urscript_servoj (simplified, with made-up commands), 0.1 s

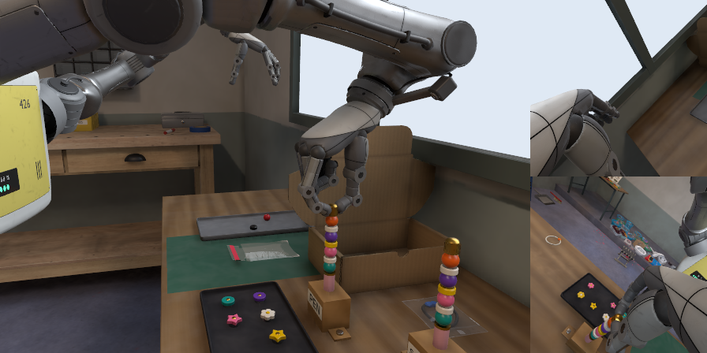R joints 109 34 -125 46 -43 114 -4, 657 -192 159, 0 -1 -100, -93 -38 0, 0, tips 18 39 122, 19 62 123, 7 48 68, -11 46 60. L joints 61 100 -26 115 94 -83 38, 548 461 338, 0 0 -100, -100 0 0, 104, tips 9 10 133, 25 -112 135, 6 -113 135, -11 -113 131. Torso joints 578. Camera 559 -678 323, 2 97 -23, 100 -2 0
right: servoj([1.8983, 0.5957, -2.1752, 0.7998, -0.7574, 1.9924, -0.0673])
right: rq_move(254)
right: set_thumb([0.018, 0.039, 0.122])
right: set_index([0.019, 0.062, 0.123])
right: set_middle([0.007, 0.048, 0.068])
right: set_ring([-0.011, 0.046, 0.060])
left: servoj([1.0595, 1.7401, -0.4585, 2.0032, 1.6452, -1.4529, 0.6584])
left: rq_move(0)
left: set_thumb([0.009, 0.010, 0.133])
left: set_index([0.025, -0.112, 0.135])
left: set_middle([0.006, -0.113, 0.135])
left: set_ring([-0.011, -0.113, 0.131])
set_torso([0.578])

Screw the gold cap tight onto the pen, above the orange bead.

right: servoj([1.8351, 0.6494, -2.1491, 0.7548, -0.5398, 1.9656, 0.3470])
right: rq_move(255)
right: set_thumb([0.020, 0.061, 0.111])
right: set_index([0.023, 0.042, 0.111])
right: set_middle([0.007, 0.047, 0.068])
left: servoj([1.0595, 1.7407, -0.4580, 2.0027, 1.6463, -1.4529, 0.6578])
